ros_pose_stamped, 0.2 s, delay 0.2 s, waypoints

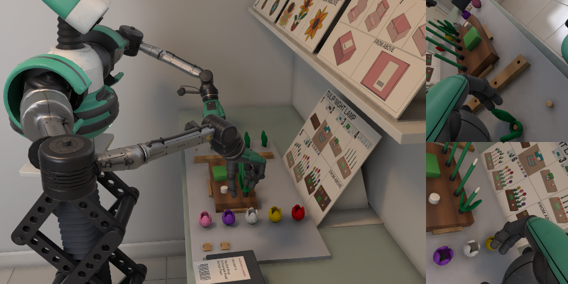R 472 -188 155, 0 0 -100, 61 79 0, 47, tips 15 16 125, 24 77 125, 6 78 126, -10 40 66, -21 39 59. L 374 346 60, 13 1 -99, -12 99 0, 54, tips 15 -12 124, 24 -81 125, 7 -81 125, -10 -40 66, -21 -39 59. Base. Camera 456 -1187 723, -5 91 -40, 100 4 -2
right_pose: {position: {x: 0.4721, y: -0.1877, z: 0.1551}, orientation: {x: -0.325, y: -0.946, z: 0.002, w: 0.001}}
right_gripper: {position: 0.0471}
right_thumb: {thumb_x: 0.0153, thumb_y: 0.0157, thumb_z: 0.1246}
right_index: {index_x: 0.0242, index_y: 0.0774, index_z: 0.1255}
right_middle: {middle_x: 0.0061, middle_y: 0.0782, middle_z: 0.1256}
right_ring: {ring_x: -0.0097, ring_y: 0.0402, ring_z: 0.0662}
right_little: {little_x: -0.0211, little_y: 0.0389, little_z: 0.0593}
left_pose: {position: {x: 0.3738, y: 0.3463, z: 0.0603}, orientation: {x: -0.060, y: 0.996, z: 0.003, w: 0.067}}
left_gripper: {position: 0.0540}
left_thumb: {thumb_x: 0.0149, thumb_y: -0.0119, thumb_z: 0.1241}
left_index: {index_x: 0.0236, index_y: -0.0809, index_z: 0.1251}
left_middle: {middle_x: 0.0066, middle_y: -0.0811, middle_z: 0.1254}
left_ring: {ring_x: -0.0100, ring_y: -0.0400, ring_z: 0.0660}
left_little: {little_x: -0.0210, little_y: -0.0390, little_z: 0.0592}
base: {forward: 0.0000, left: 0.0000, turn_left: 0.000}

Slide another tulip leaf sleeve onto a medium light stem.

right_pose: {position: {x: 0.4714, y: -0.1879, z: 0.1549}, orientation: {x: -0.325, y: -0.946, z: 0.002, w: 0.001}}
right_gripper: {position: 0.0472}
right_thumb: {thumb_x: 0.0160, thumb_y: 0.0153, thumb_z: 0.1245}
right_index: {index_x: 0.0244, index_y: 0.0770, index_z: 0.1254}
right_middle: {middle_x: 0.0060, middle_y: 0.0788, middle_z: 0.1255}
right_ring: {ring_x: -0.0097, ring_y: 0.0403, ring_z: 0.0660}
right_little: {little_x: -0.0210, little_y: 0.0396, little_z: 0.0585}
left_pose: {position: {x: 0.3738, y: 0.3465, z: 0.0607}, orientation: {x: -0.064, y: 0.995, z: 0.005, w: 0.072}}
left_gripper: {position: 0.0515}
left_thumb: {thumb_x: 0.0149, thumb_y: -0.0149, thumb_z: 0.1241}
left_index: {index_x: 0.0235, index_y: -0.0784, index_z: 0.1251}
left_middle: {middle_x: 0.0066, middle_y: -0.0786, middle_z: 0.1254}
left_ring: {ring_x: -0.0101, ring_y: -0.0400, ring_z: 0.0661}
left_little: {little_x: -0.0215, little_y: -0.0390, little_z: 0.0582}
base: {forward: 0.0001, left: -0.0003, turn_left: 0.000}
